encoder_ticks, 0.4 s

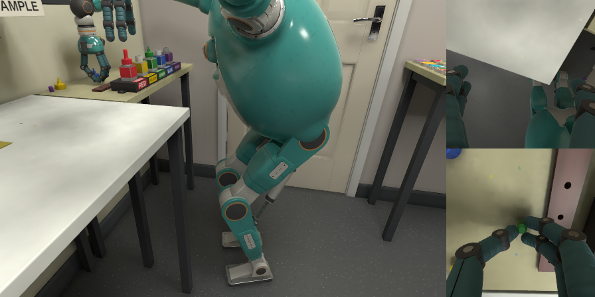R joints 130 57 -108 87 -69 69 62, 577 -168 826, -1 -1 -100, -98 22 1, 3, tips 0 -11 144, 12 12 146, -12 8 145. L joints 140 94 -79 129 -57 97 -22, 358 240 1015, 0 0 -100, 0 -100 0, 126, tips 0 75 145, 12 -74 147, -12 -74 147. Torso joints 366. Base. Camera 210 879 1056, -9 -88 -46, -100 10 1
3525,2699,815,3033,1258,2837,2754,3,0,-11,144,12,12,146,-12,8,145,3643,3118,1147,3519,1396,3157,1795,126,0,75,145,12,-74,147,-12,-74,147,366,0,0,2048

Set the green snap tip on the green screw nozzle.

3580,2818,831,3190,1240,2878,2451,0,0,-7,143,12,6,144,-12,8,145,3643,3118,1147,3519,1397,3157,1795,126,0,75,145,12,-74,147,-12,-74,147,366,0,0,2048
